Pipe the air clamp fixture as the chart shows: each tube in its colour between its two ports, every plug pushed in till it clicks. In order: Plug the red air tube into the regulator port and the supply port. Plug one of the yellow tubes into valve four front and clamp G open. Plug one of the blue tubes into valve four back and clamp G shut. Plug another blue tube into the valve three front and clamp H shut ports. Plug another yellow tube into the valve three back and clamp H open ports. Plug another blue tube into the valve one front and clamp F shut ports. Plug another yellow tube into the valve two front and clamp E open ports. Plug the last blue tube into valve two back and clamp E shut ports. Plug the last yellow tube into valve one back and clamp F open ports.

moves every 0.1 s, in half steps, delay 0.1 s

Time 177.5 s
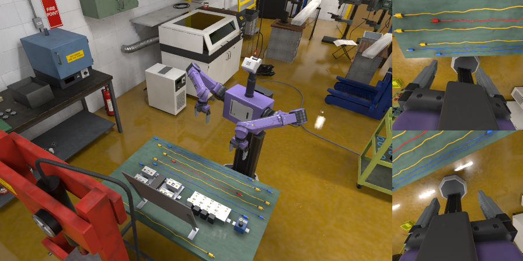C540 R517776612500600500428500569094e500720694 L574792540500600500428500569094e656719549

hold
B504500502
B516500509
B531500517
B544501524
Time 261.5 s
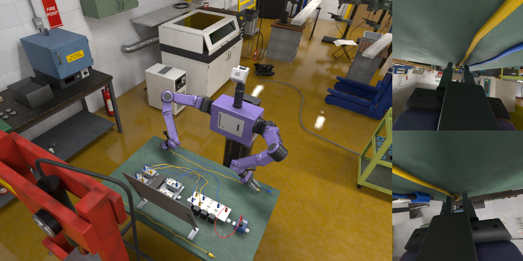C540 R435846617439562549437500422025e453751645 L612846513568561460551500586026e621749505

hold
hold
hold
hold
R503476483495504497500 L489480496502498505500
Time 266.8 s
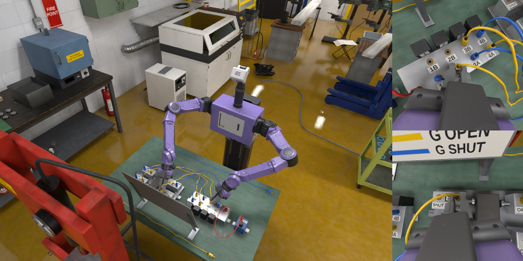C540 R454831498481577439406503533015e465751605 L532836480440577479467500594015e640761504

R501528498 L500526500
R503522499
hold
hold
R503516499504498497500 L500518500504502497500
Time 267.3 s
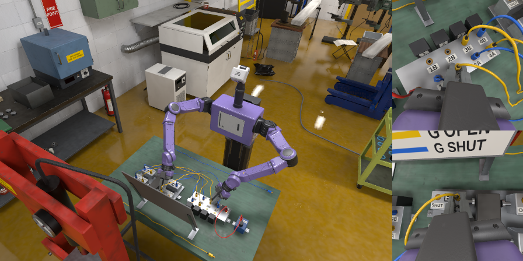C540 R453832498481577439406502533015e465752604 L532837480440577479467500594015e640761504

R504510497503498499500 L500510500503502499500
R504504497501498498500 L500506500
R502502497500500500510 L500502500500500500510
R502500497498500499508 L500502500500500500508
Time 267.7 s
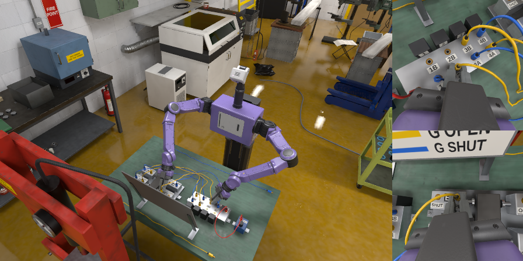C540 R453832498481577439405502532015e465751605 L532837480440577480467499595015e641761504

hold
hold
R502496505 L502496501
R506476522502498501500 L517478507
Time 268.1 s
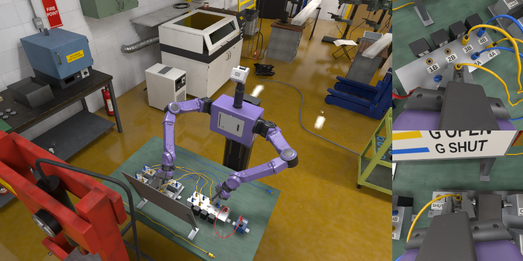C540 R454832497482577439405503532023e465751605 L532837480440577480467499595022e641761504

R511452538503498502500e487464541 L533456511499500497500
R514432549515492506500e488456546 L544440515498506487500
R514426553525484509500 L548432517498510476500
R509422553533478511500 L544430515498514467500
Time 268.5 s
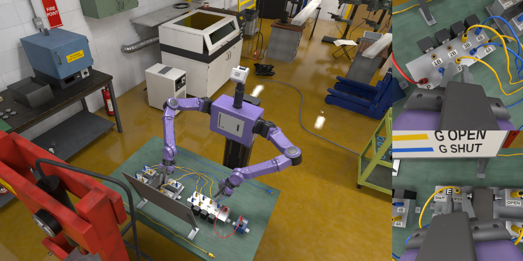C540 R455823504481580442404499529023e463745611 L538829482443580480469502595023e646758506

R505428553537476512500 L543430513497516464500
R502438565539476512500 L550436514498516462500e508462511
R501456581539476512500 L562446516496516461500e512470511
R499474596537476512500 L575464517496516461500
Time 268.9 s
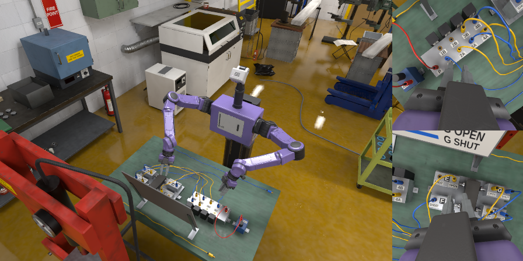C540 R456811515482589458402486513023e463738617 L547817484460590483479509597023e649750508

R496490601537476512500e492484544 L584478517496516461500
R494502602539476512500e493488542 L590492516496514461500
R494510602539476512504e495490538 L591500517496514461503
R494514602538476514500e496490537 L594508516496516461500
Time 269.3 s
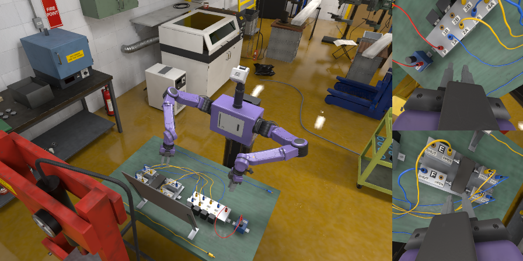C540 R455809533480595476403478494024e462734625 L562813487480597483491515598024e654747511

R494518602538476514500 L594510516496516461500
R493520604538478514500 L594512516496516461500
R492520601539478512500 L591516517496514461500
R492522601539478512500e498496529 L590518516496514461500
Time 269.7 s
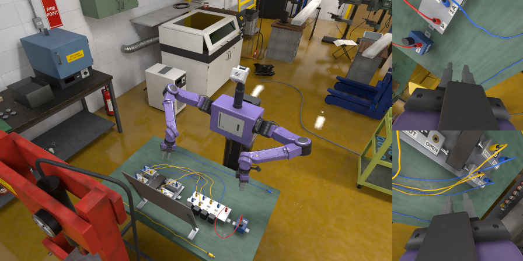C540 R454812551473596494407473474027e461732633 L579815490501598482505518598026e659746514

R492522601539476512500 L591518514496514461500
R492524601538476514500 L591520514497514460500
R493524599538476514500 L589520517497516460500
R494526597538478514500e499500522 L588522519496516461500e520516509
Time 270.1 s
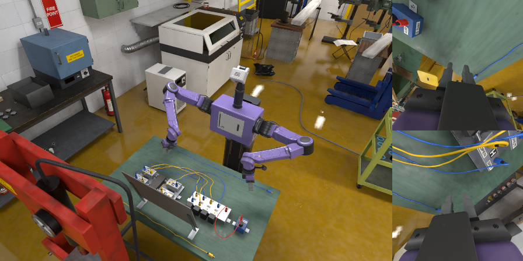C540 R453816569465593511415473455027e461731638 L595818493522595479518517597026e664747516

R494528597537478512500 L588524519496516461500e520520509
R497530597537478512500 L585528520496514461500e515520506
R499532593538476514500 L581530522496514461500
R502538591538476514500 L578536525496516461500
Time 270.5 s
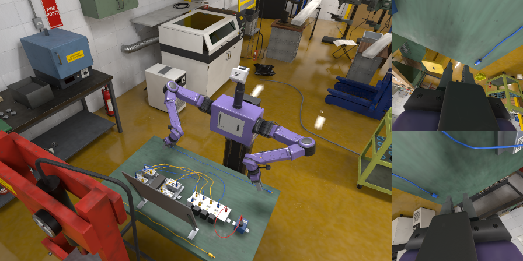C540 R452821587455586526425479438027e460732643 L611823497542587474531513594026e668751518

R503542589538476514500 L574540527496516461500
R506546584538478514500e498506471 L568544531494516462500
R510548577536478513500e497512457 L559546533495514463500
R513550567534480512500e495518442 L548546533496514466500
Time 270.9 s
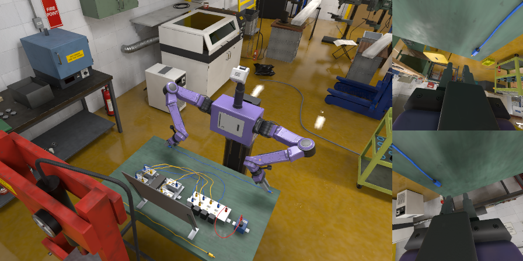C540 R452829603443573537437489423027e460732641 L624830502558574467543507590026e668752518

R515550554529482509500 L538546530497512469500
R517550544521486507500 L529544530498508478500
R515546534513490505500 L521540528500504488500e462516479
R511530522 L513526518500502496500
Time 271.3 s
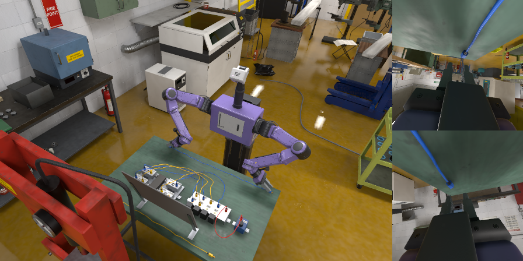C540 R455838612434563542446499416027e460736630 L631839507568562461550500587026e657751511

hold
hold
R502500501
hold
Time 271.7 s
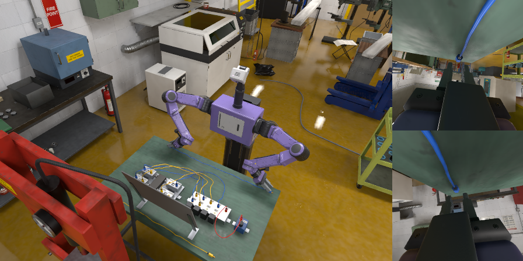C540 R456841614433562542447500415027e459738626 L632841509568562461550500586026e655753510

hold
hold
R500512500 L502514501
R499524502501498498500 L502526501500502500500
R499530502 L502530501
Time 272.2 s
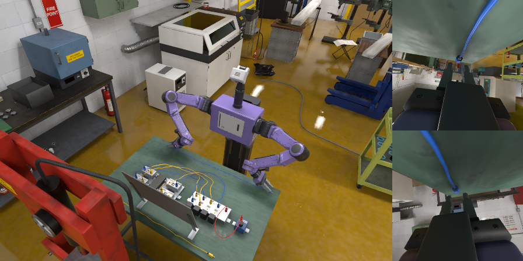C540 R456842615433562542447500415027e459739626 L632842509568562461550500586026e655754510

R500526500 L500526500
R500516500
L500506500
hold
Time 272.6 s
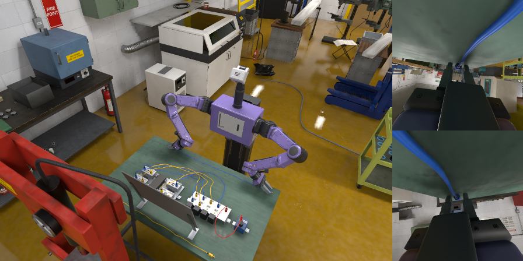C540 R456846615433562541448501415026e459742623 L632846509568561460551500586026e653756508

hold
R500500500500500500473 L500502500500500500474
hold
hold
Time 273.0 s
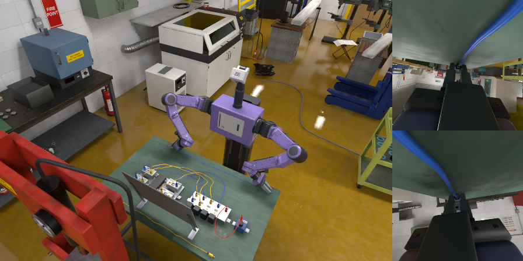C540 R456846615433562541448501415015e459742623 L632846509568561460551500586015e652756508

hold
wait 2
R498476478495502497500e498484524 L483480490502498508500
R498450455489504491500e501468547 L464456482503496515500e536482518
R499424433479508484500e503454573 L444432473504490525500e554476530
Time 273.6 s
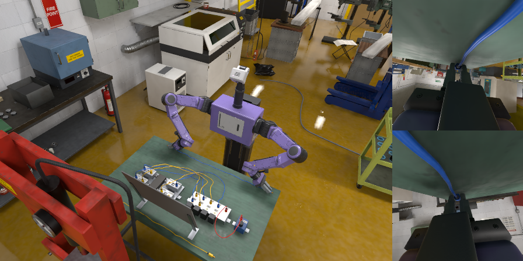C540 R456846614434562541448500415015e459742624 L631846509567562460551500586015e653756509

R500414422472512480500e506456584 L437420469505488532500
R499406415470514476500e507464582 L428414465506486538500
R500406410468516475500e508474568 L424414464507486541500
R498408405468516475500e507482550 L420418462507486541500
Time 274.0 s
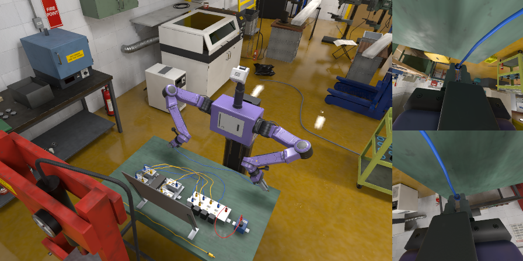C540 R456831600444576534442494419015e459734639 L620832503556576467544506589015e664752515

R500412402466514474500 L416422462507486541500
R501418395466514474500 L410426461507486541500
R503426387466514474500 L403432460506484542500
R504436381466514474500 L397440459506484542500
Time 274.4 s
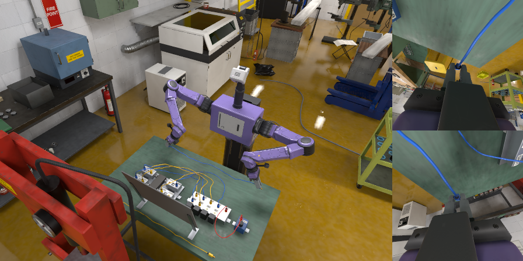C540 R456814582461589522433488427015e461731645 L605817496538589475533512593015e665748517

R506444375466514474500e502500460 L391448458508486543500
R509456370466514474500e500506450 L386458457508486543500
R509464365465516476500e501510441 L382466457506486542500
R512476363465516476500e502514435 L379476458506486542500
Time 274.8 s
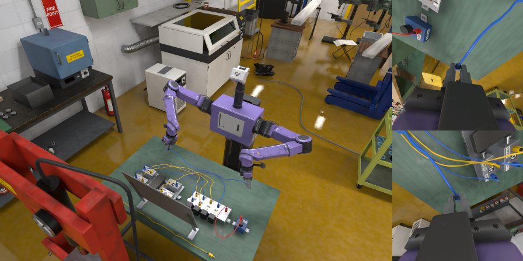C540 R457803560478597505424486436015e462729638 L585807489515597482520515597015e659743515

R513482361465514476500e501520432 L378484460506486542500
R513492361466514474500 L377492459507486545500
R514498359464514473500 L377498459507486545500e448514478
R513502358464516475500 L377504459505484544500e446522477
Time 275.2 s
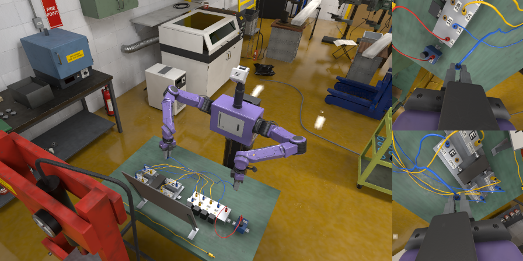C540 R460799535493599486416487447015e463732625 L563803481491599487507514599015e649742511

R513504358464516475500 L376508460506484542500e445526479
R513512361465516476500 L377518461506484542500e445534479
R513528365465514476500 L383532463506486542500e449542481
R513556386465516476500 L407560469505486544500e470550483
